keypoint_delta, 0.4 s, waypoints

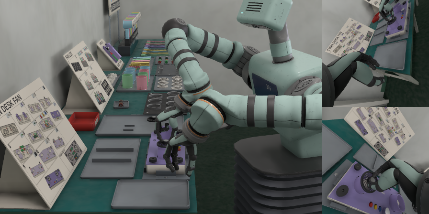R 8 519 1357, -1 100 0, -98 -1 22, 9, tips 12 24 104, 13 53 105, 6 38 53. L 45 481 1048, 0 100 0, 74 0 -67, 31, tips 13 -18 104, 20 -61 106, 5 -62 105. Base. Camera 618, 0 29 96, 100 1 0

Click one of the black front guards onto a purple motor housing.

R500506500491500502509500498t500501500i500499500m500500500 L500500499497500505504500499t500500500i500500500m501499500 B500500500
